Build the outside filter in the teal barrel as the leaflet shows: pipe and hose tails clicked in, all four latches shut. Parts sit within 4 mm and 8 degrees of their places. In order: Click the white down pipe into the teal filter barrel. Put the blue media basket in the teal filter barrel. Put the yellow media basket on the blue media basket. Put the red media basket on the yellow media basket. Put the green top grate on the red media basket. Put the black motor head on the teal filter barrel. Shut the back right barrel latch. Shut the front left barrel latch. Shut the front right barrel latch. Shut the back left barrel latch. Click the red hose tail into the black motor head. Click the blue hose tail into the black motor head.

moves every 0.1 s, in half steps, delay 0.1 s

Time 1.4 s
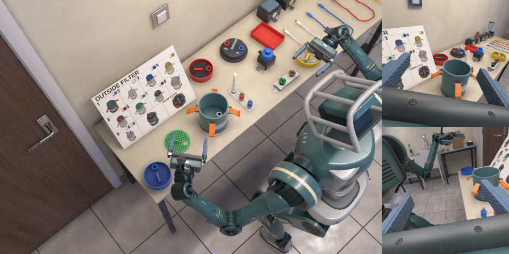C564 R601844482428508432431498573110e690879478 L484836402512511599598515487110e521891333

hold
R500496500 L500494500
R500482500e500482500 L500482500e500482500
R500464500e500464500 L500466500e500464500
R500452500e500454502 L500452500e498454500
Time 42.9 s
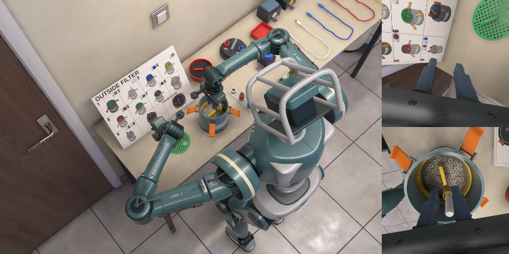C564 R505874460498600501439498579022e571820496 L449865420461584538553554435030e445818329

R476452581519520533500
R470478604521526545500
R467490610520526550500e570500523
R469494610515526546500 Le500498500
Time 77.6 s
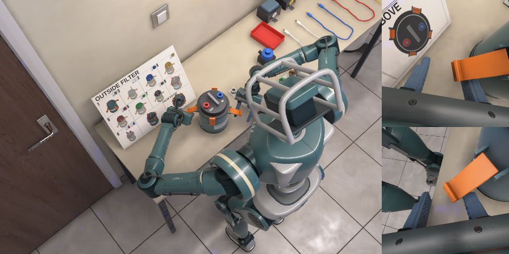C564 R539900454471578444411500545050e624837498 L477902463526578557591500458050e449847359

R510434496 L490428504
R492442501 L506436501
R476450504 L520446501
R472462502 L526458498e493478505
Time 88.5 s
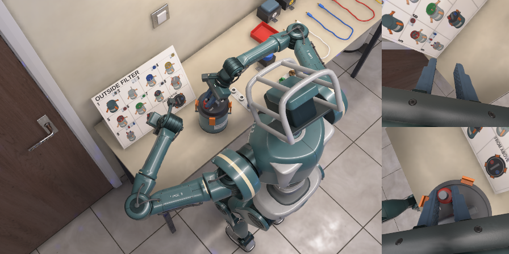C564 R498862454450584478459500591022e590822502 L450851420462584538581550469030e444815330

R511482506
R524460510
R544446520508492497500
R563446529517480493500
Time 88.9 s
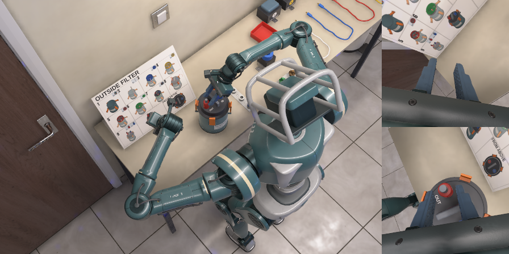C564 R501856455451584477457499590035e593820503 L450851421462584538581550469030e444815330

R585468539527464490500
R600494545534450485500e567470504
R606506546536442482500
R608510546535440478500
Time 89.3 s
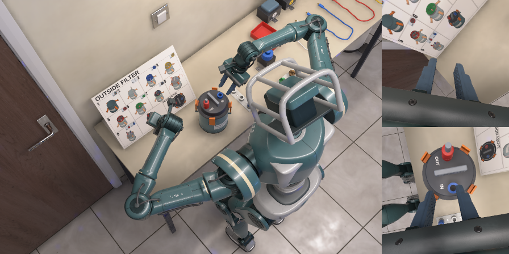C564 R520851463464592484433487573035e605812504 L450851421462584538581550469030e444815330

R606526544531438477500
R598546541527440476500
R580570534521446479500
R561586527515454481500
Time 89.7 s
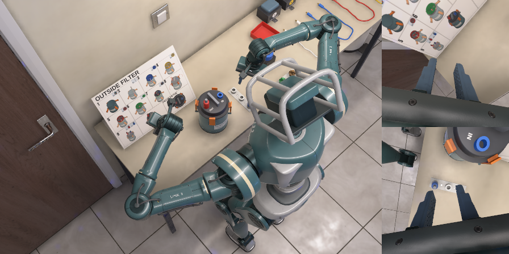C564 R542858472485599493407488534035e618811503 L450851420462584538581550469030e444815330

R543598518510466484500
R526604508506476489500e500532498
R512604502505482493500
R504598501503486495500
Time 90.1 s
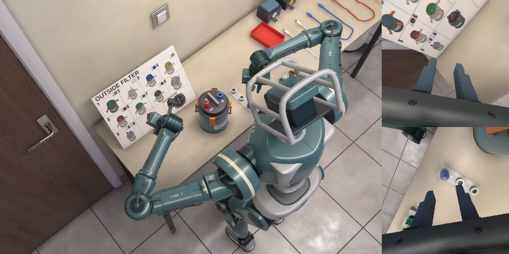C564 R550879476497600498401497510035e622818502 L450851420462584538581550469030e444815330

R500578500503490495500
R500554500
R500526498
R500508498500500500500
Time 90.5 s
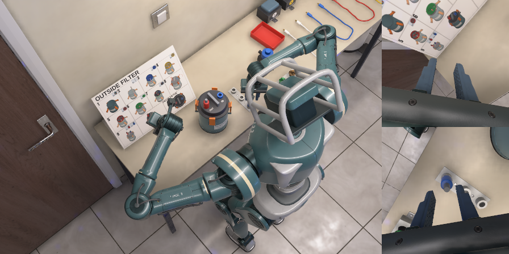C564 R551895476500600500400500504035e619825502 L449851420462584538581550469030e444815330

R500500500
hold
R500502502
R499516504
R497532507
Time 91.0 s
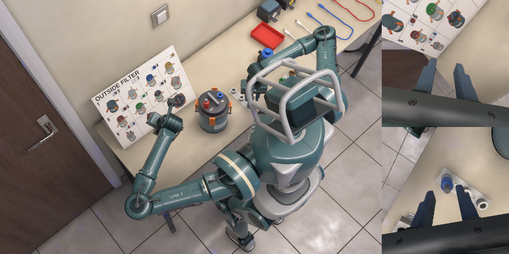C564 R550895476500600500400500504035e619826502 L450851420462584538581550469030e444815330

R497542505
R498542502
R500538500
R500534500500500500465
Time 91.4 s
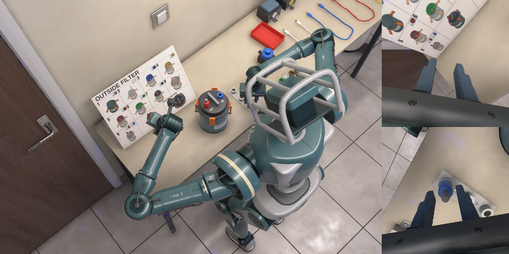C564 R550904477500600500400500504035e618829502 L450851420462584538581550469030e444815330

R500520500
R500506500
hold
hold
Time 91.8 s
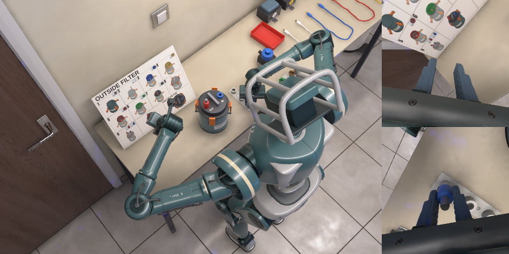C564 R550908477500600500400500504023e617832501 L450851420462584538581550469030e444815330

hold
R500498500500492500500
R500492500500454502500e501484504
R502486500500410502500e497478505
R502480500500388502500e497476505
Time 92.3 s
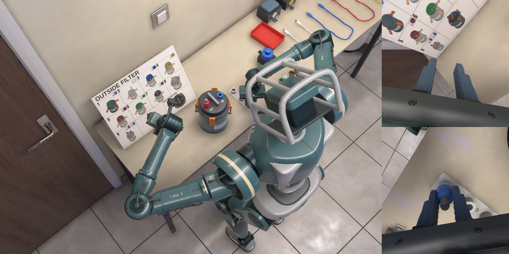C564 R550908477500600500400500491022e617831502 L449851421462584538581550469030e444815330

R502476500500384502500e497474505
R502476500500384502500e495472505
R502474500500384500500
R504474501500384500500
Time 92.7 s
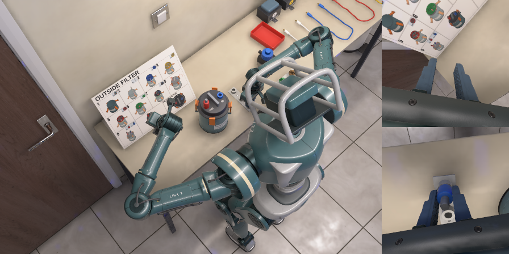C564 R550907477499600500438499421022e616827502 L449852421462584538581550469030e444815330

R504474501502398500500
R504474501502476500500
R504472501502560498500
R502472502499604496500
